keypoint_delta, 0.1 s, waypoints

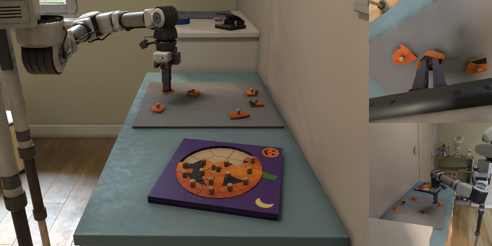R -64 378 1237, -1 100 0, 27 0 96, 10. Base. Camera 1229, 0 38 92, 100 1 0

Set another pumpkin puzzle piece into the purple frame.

R511492473503499510498499491 B500500500
